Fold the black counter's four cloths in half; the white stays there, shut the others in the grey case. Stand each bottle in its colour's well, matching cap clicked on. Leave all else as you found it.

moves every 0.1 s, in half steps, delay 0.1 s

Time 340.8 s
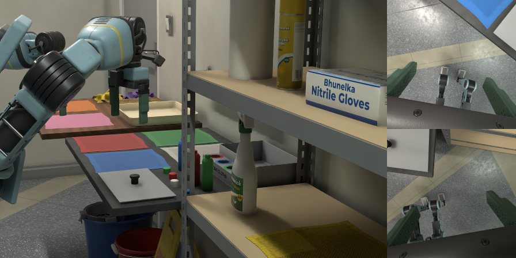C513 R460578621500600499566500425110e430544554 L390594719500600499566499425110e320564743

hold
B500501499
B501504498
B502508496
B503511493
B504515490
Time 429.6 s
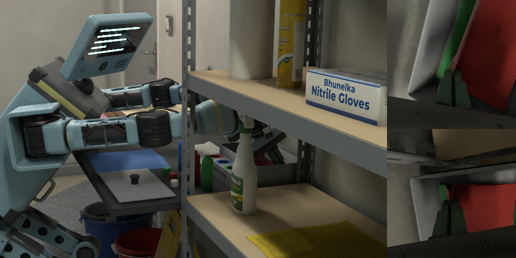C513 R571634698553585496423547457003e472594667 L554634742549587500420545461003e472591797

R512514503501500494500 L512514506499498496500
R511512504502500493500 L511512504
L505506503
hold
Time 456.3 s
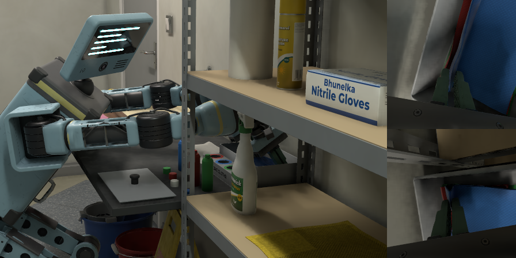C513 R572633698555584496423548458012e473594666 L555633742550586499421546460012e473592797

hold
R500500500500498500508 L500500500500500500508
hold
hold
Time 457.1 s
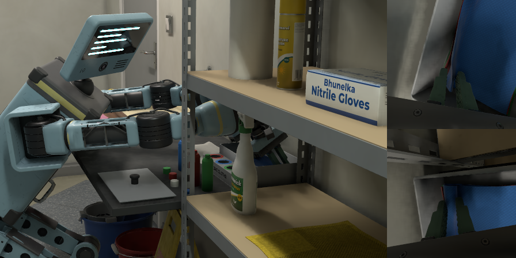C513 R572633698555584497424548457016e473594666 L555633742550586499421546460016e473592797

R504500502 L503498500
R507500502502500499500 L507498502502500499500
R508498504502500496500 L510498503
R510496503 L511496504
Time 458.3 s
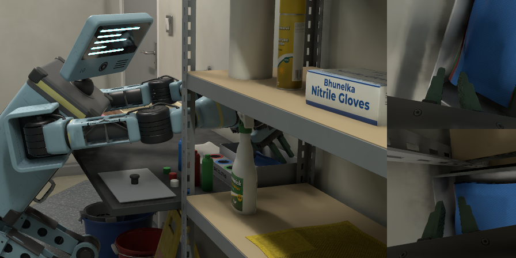C513 R572623698555583497424549458023e473590669 L555623743551586500421547460023e471587795

R468464489496502514500 L470464488496502508500
R463464486494504515505 L462464487496502508506
R459464484494504515500 L458464485496502508500
R458466485494504515508e491470489 L458466482496502508507
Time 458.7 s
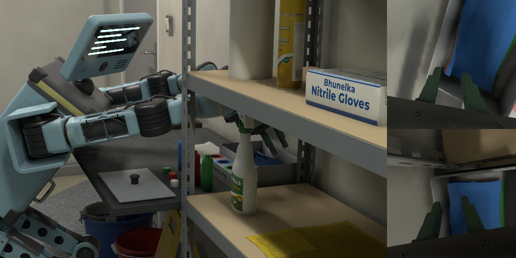C513 R564616696546588492418539458033e472585668 L548616740546589497418541460034e471583797

R459468484494504512500e491470489 L462468484497502510500e497486502
R463468486494504512507 L463468486496502511507e493476498
R465472485496504514500 L463472486496502514500
R464468487496504511507 L464466487496502514508
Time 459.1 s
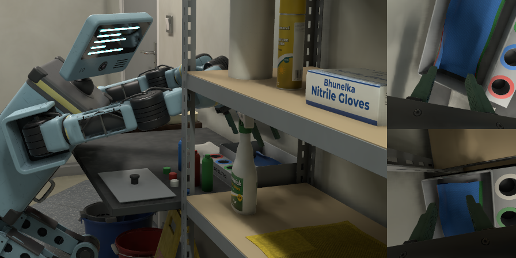C513 R556609692537592487414529459048e470579666 L539609737539592494415533460048e469578797

R463468486496502511500 L463470486494504515500
R464470487496502511500 L466472486494504512500
R475480492498502507500 L477480490496502508500
R490494497498502504500
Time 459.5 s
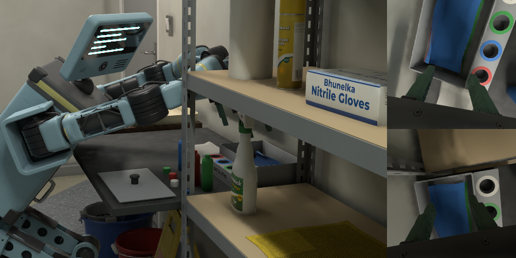C513 R549603690531594484411522460055e468576664 L532603734530595490411524461056e468575796

hold
hold
hold
B495497504
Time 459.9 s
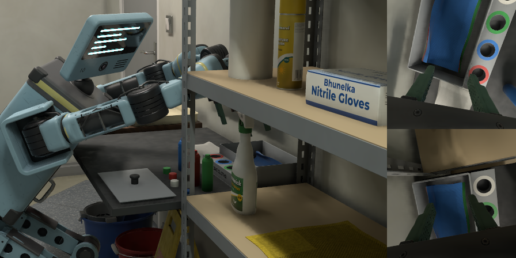C513 R549603690530594484411521460055e468576665 L532603734530595490411524461056e468575795

B486492514
B475485525
B464478535
B456472543
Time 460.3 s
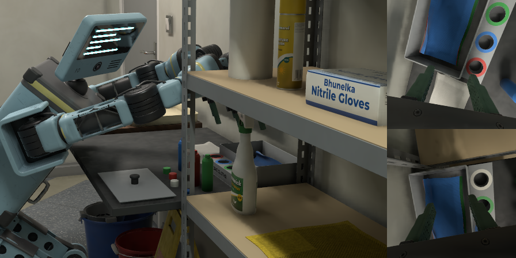C513 R543603697531594486414521454055e464576666 L523603740530595491414524455056e455575796

R498498497 B451468549
B447466553
B447466554
B449467551
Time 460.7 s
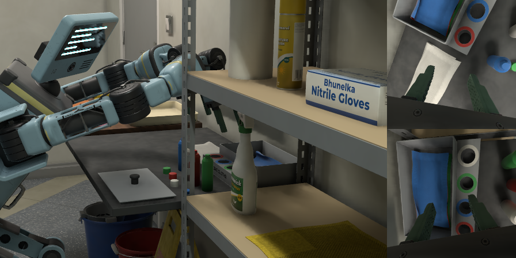C513 R526603709533594491422521442055e453576667 L500603749532595496422524442056e424575794

B454470546
B461475540
B470481531
B480488520
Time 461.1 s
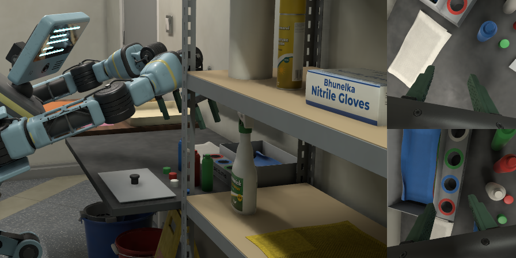C513 R511602717534594495429522433055e444576666 L481602753532595500429524433056e400575790

hold
hold
hold
hold
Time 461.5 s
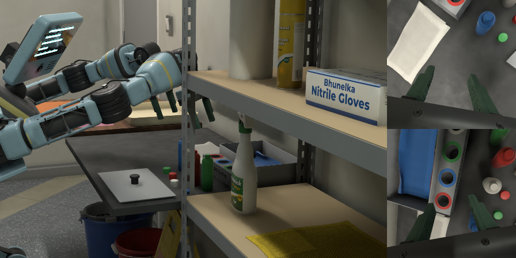C513 R510603718534594495430521432055e443576666 L479603754532595501430524432056e397575789

hold
R499498498
hold
hold
hold
